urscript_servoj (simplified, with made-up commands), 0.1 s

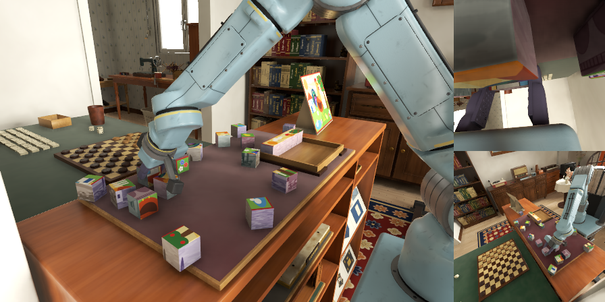R joints -24 32 4 105 -70 22 78, 623 223 46, 61 1 -79, -2 100 0, 39. Torso joints 348. Base. Camera 125 559 309, 58 -74 -34, -78 -62 0
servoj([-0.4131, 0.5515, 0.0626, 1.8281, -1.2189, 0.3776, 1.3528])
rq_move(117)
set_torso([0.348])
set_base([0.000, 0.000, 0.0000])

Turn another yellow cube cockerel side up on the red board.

servoj([-0.4093, 0.5483, 0.0680, 1.8268, -1.2128, 0.3836, 1.3418])
rq_move(142)
set_base([0.000, 0.000, 0.0001])
